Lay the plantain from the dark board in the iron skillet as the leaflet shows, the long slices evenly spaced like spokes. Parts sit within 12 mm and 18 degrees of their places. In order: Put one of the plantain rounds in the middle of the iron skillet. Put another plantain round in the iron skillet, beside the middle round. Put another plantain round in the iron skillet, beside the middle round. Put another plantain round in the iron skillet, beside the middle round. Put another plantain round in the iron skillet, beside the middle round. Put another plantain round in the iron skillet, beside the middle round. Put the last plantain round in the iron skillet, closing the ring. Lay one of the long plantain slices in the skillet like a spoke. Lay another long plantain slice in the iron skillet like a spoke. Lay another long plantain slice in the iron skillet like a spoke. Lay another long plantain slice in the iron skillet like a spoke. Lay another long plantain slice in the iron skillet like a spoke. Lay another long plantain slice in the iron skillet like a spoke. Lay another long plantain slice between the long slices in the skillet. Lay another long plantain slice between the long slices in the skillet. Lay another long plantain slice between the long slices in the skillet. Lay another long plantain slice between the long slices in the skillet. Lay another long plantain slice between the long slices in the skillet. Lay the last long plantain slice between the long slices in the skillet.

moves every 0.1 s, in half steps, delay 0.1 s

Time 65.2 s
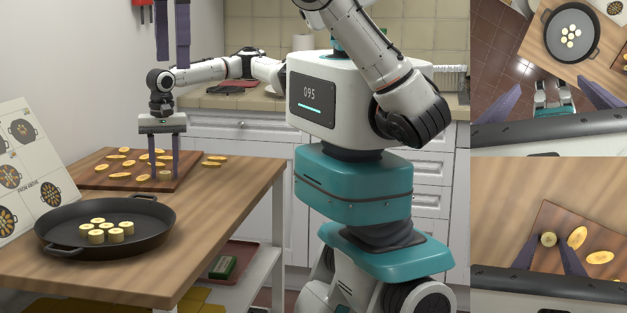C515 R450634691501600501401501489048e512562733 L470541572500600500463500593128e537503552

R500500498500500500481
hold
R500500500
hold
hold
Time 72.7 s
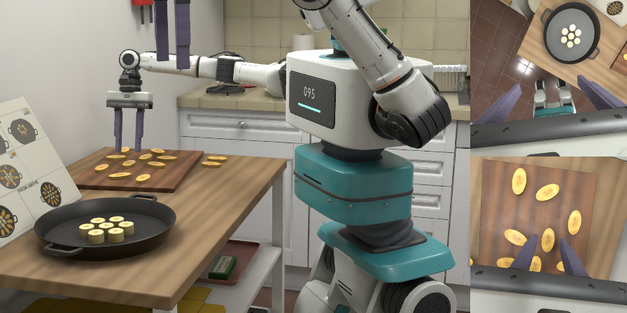C515 R420625723495597478402499520049e497565725 L470541572500600500463500593128e537503552

R500548500
R500530502
R500512502
hold
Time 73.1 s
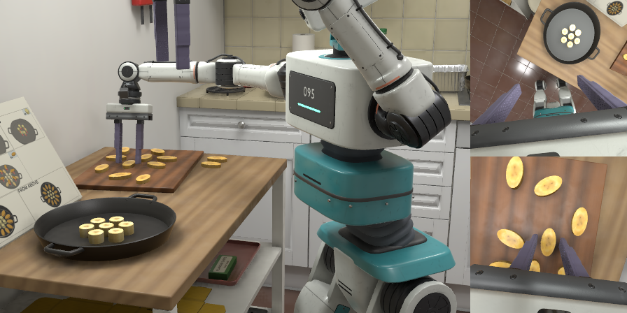C515 R420634723496598478402500519049e497567724 L470541572500600500463500593128e537503552

R500500500
R500500500500500500481
hold
hold
hold
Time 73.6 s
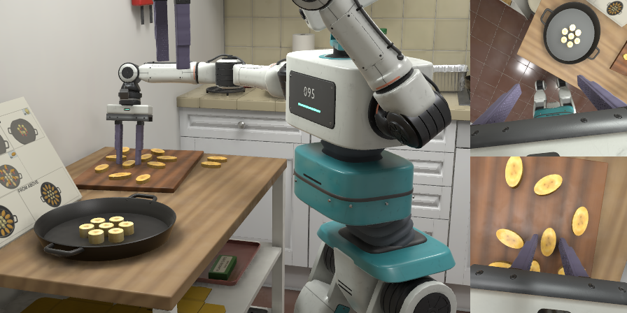C515 R420634723496598478402500519037e497567724 L470541572500600500463500593128e537503552

hold
hold
R500474498500500500496
R501448490
R501440462500502500500
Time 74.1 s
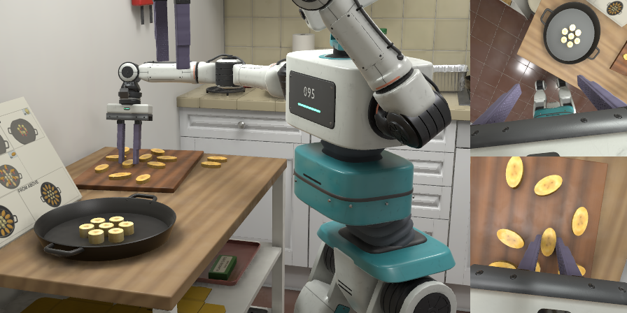C515 R420632723496597478402500519033e497567724 L470541572500600500463500593128e537503552

R502448432
R502466412500502500500
R499484401500504500500
R500496396
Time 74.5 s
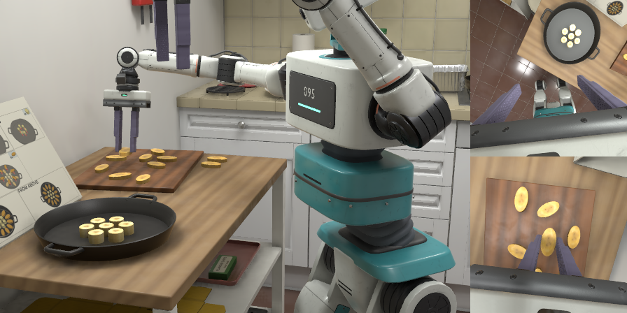C515 R420621710495598479402499520033e498565725 L470541572500600500463500593128e537503552

R500500396498502500500
R500502396498504500500
R500502396
R500500396498502500500
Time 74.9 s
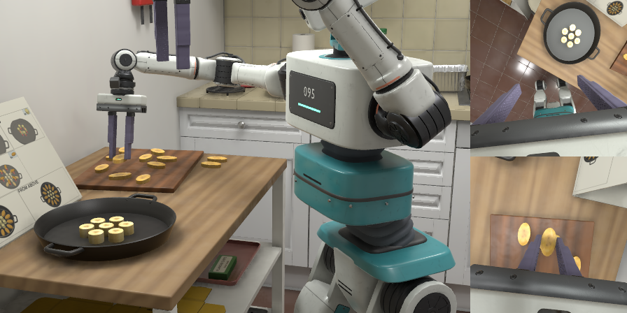C515 R420621684494598479403499524033e493567722 L470541572500600500463500593128e537503552

R500500396498504500500e466502473
R499500398
R499500398498504500500
R502502396
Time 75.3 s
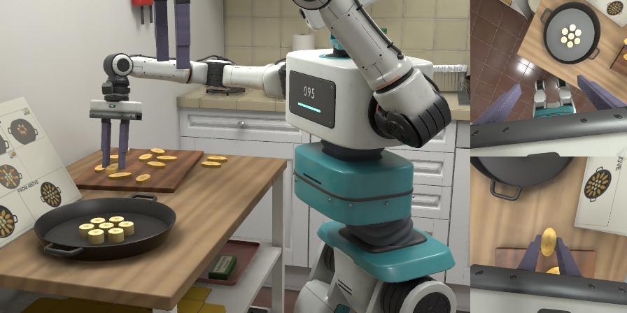C515 R420621664494598479403499526033e487567717 L470541572500600500463500593128e537502552

R500500396500504500500
R499498398
R499500398500502500500
R499500398498504502500
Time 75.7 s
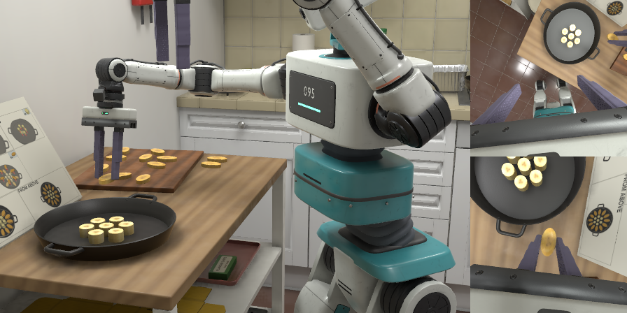C515 R420621641494598479404500528033e477570706 L470541572500600500463500593128e537502552

R499500398498504502500e464498436
R500502396500504500500
R500500396
R499500398500502502500
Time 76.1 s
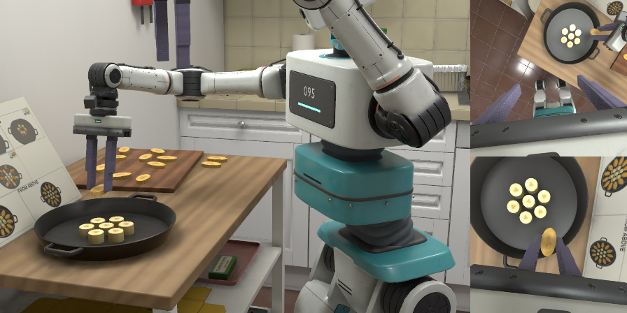C515 R419621618493598479405500531033e469570690 L470541572500600500463500593128e537502552

R499500398498504502500
R500500396498504502500
R499500398500504502500
R499504398e492490407
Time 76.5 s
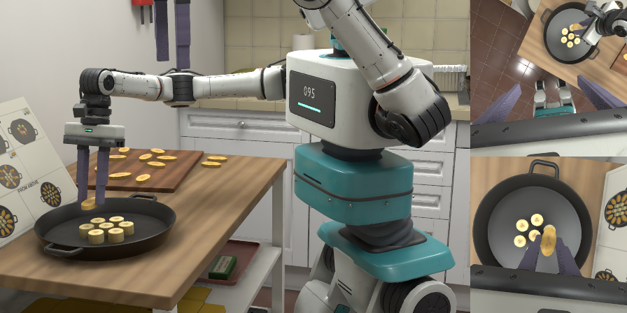C515 R419621595493598479406500533033e463570671 L470541572500600500463500593128e537502552

R499508401498504500500e498488409
R499516422
R501524448
R498518474500500502500
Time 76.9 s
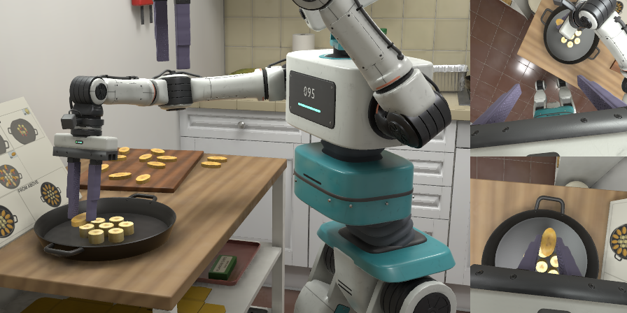C515 R419623574493598480407500536033e463568652 L470541572500600500463500593128e537503552

R499508492
hold
hold
hold
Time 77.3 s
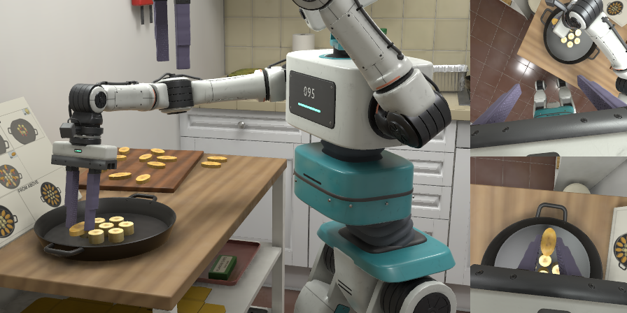C515 R419626571492598480407499536033e463569648 L470541572500600500463500593128e537503552

hold
R500530500
R500560500498500500500
R500556500
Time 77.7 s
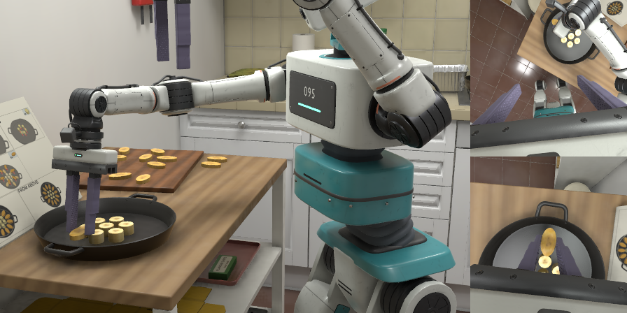C515 R419630571492598479407500536033e463571649 L470541572500600500463500593128e537502552

R500532502500500500510
R500512500500500500506
hold
R500500500
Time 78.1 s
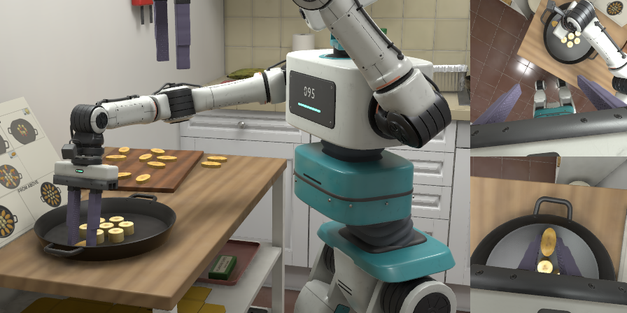C515 R419636571492597479407500536040e464575649 L470541572500600500463500593128e537502552

hold
hold
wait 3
R500472502
R499442510500502500510
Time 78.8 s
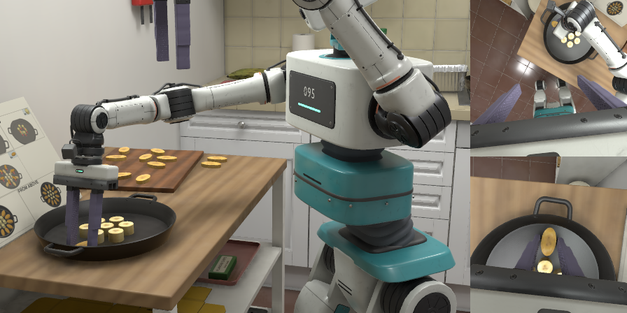C515 R419636571492597479407500536039e464575649 L470541572500600500463500593128e537503552

R499432538502508500500
R500442568504514498500
R498462592504518496500e495480574
R498484604507518495500e501488580
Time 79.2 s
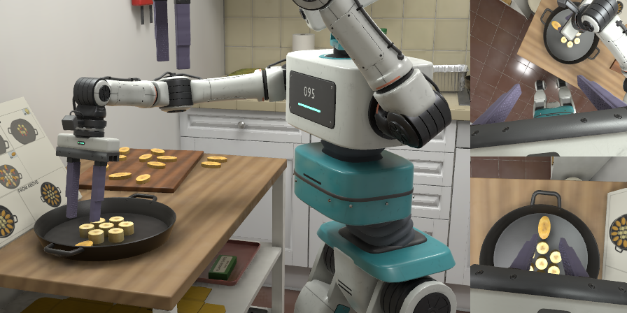C515 R419622584490598481410500544049e462569661 L470541572500600500463500593128e537502552

R500496608506520497500e506496585
R500500608506520497500
R500500608505520494500
R500500608505520494500
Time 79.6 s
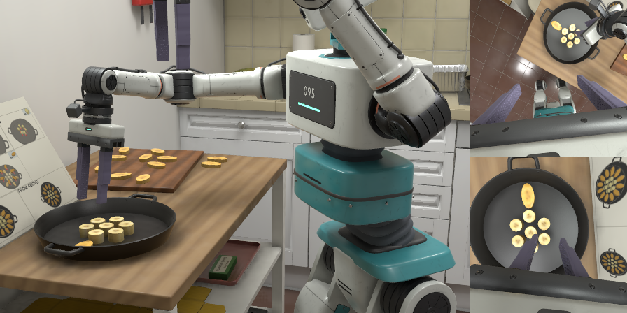C515 R419621608490599487418500557049e465569680 L470541572500600500463500593128e537502552

R500500606507520495500
R500502606507520495500
R498502608505520494500
R500500608505520494500
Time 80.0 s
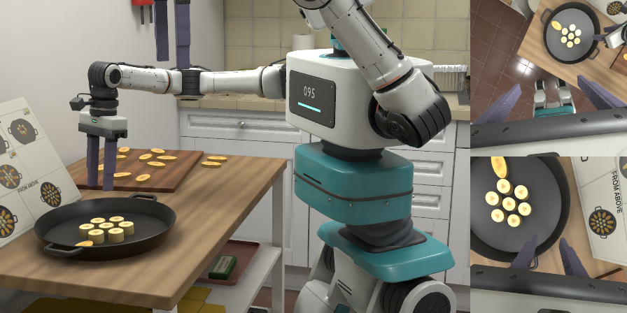C515 R419621629492599491427500568049e469569691 L470541572500600500463500593128e537502552

R500500606505518494500e533486559
R500500606504518496500e533490553
R500498606504520496500e534494549 Le500500500
R500500606505520494500e532492543
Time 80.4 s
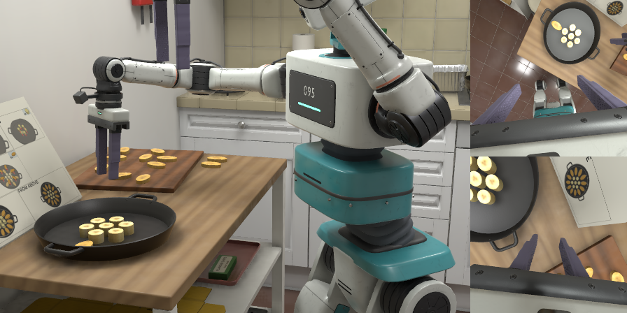C515 R419621653494600495437500578049e477568705 L470541572500600500463500593128e537502552

R500500608505520494500
R500500608505520494500
R500502606505520494500
R499506600505518494500
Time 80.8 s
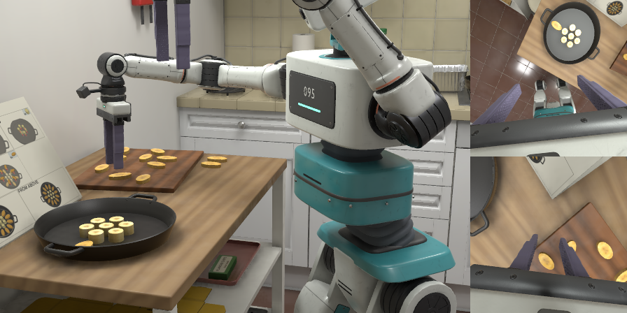C515 R419621680498600498452501588049e486566716 L470541572500600500463500593128e537503552

R500514582502514496500
R501522558502510498500
R499516530
R499506508
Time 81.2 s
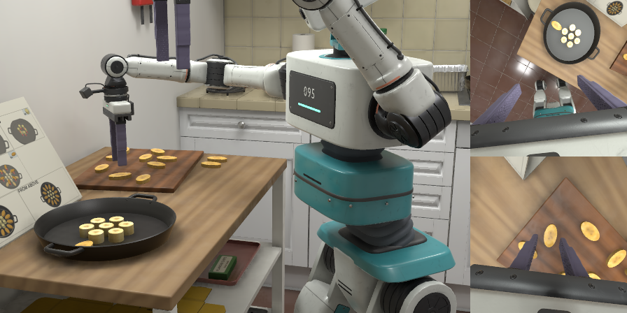C515 R419625693500600499459501591049e489566719 L470541572500600500463500593128e537503552

hold
hold
R498528502500502500500
R498554502502504500500
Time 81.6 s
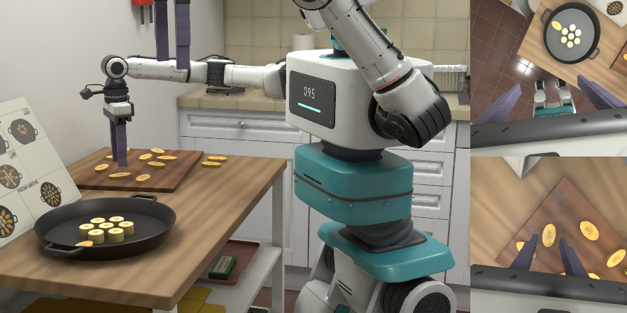C515 R419625693500600500459500591049e489567719 L470541572500600500463500593128e537503552

R500550502
R500530500
hold
hold
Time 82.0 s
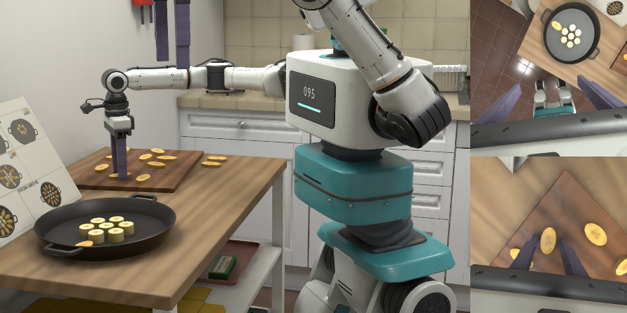C515 R419635693500600501460499592049e489569719 L470541572500600500463500593128e537503552

R500500500
R500500500500500500481
hold
hold
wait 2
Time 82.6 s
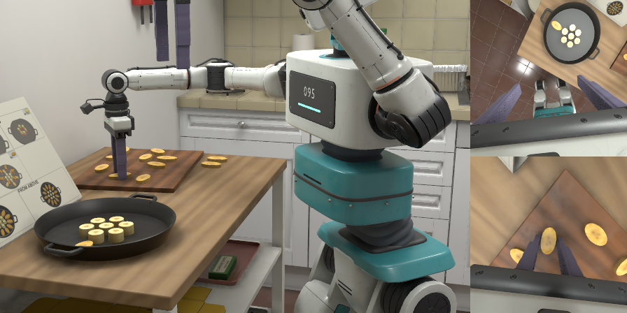C515 R419635693500600501460499592033e489569719 L470541572500600500463500593128e537503552

hold
R500500500498500500496
hold
hold
R500474498
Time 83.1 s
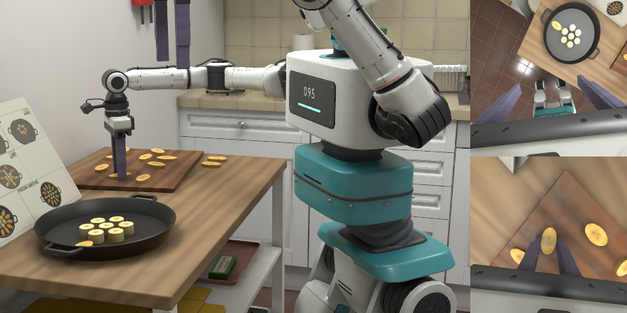C515 R419635693500600500460500592033e489569719 L470541572500600500463500593128e537503552

R501448490502502500500
R508440461502512500500
R517448429500522500500e485484489
R520468409500528500500
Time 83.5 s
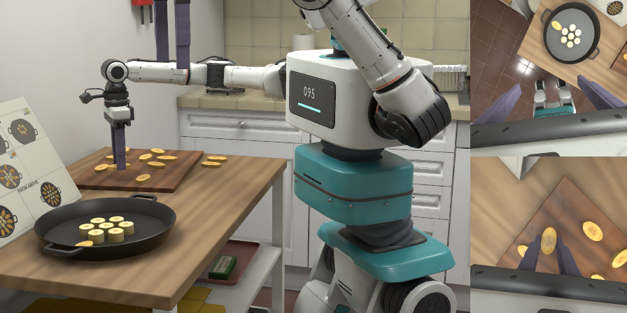C515 R420626690500600501464499593033e489567718 L470541572500600500463500593128e537503552

R521484400498530500500
R521496398498532498500
R521500398498534498500
R522502396500534500500
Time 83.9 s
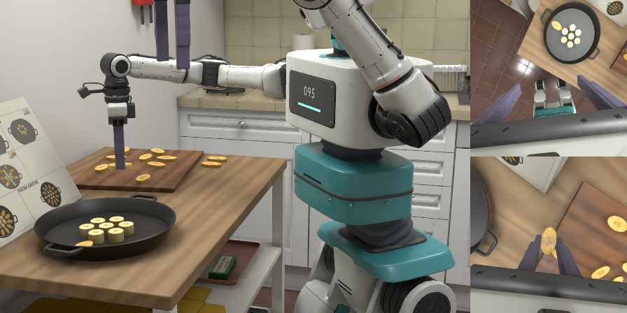C515 R424621668500600501486499599033e483566713 L470541572500600500463500593128e537502552

R522500396500534500500
R522500396498534500500
R524500396498532500500e463502442
R523500398498532500500e467500443
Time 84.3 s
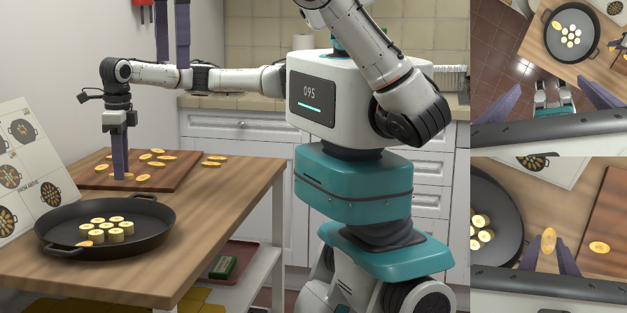C515 R429621645500600501512499599033e475568702 L470541572500600500463500593128e537502552

R521500398498534500500e468504435
R521500398500534500500e469502427
R522500396500534500500
R522500396498534502500
